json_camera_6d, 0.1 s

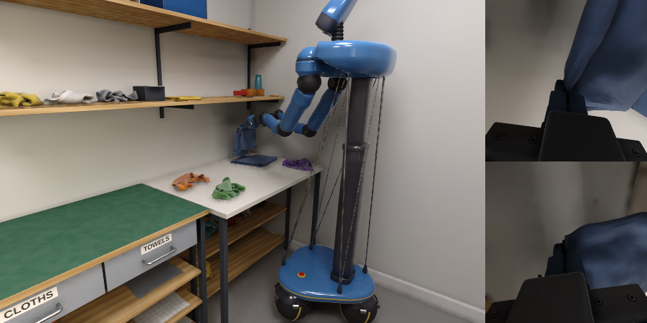R 102 -303 2340, -78 24 58, 36 93 10, 7. L 3 -260 2162, -68 21 70, 44 88 16, 8. Base. Camera 1383, 1 -97 -25
{"right": {"position": [0.102, -0.303, 2.340], "rotation": [0.517, -0.289, 0.806, 0.362, 0.927, 0.100], "gripper": 0.007}, "left": {"position": [0.003, -0.260, 2.162], "rotation": [0.582, -0.421, 0.696, 0.442, 0.882, 0.163], "gripper": 0.008}, "base": [0.000, 0.000, 0.000]}

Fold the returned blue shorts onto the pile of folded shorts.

{"right": {"position": [0.084, -0.303, 2.348], "rotation": [0.519, -0.289, 0.804, 0.342, 0.933, 0.115], "gripper": 0.005}, "left": {"position": [-0.015, -0.260, 2.171], "rotation": [0.586, -0.426, 0.689, 0.427, 0.885, 0.184], "gripper": 0.004}, "base": [0.000, 0.000, 0.000]}
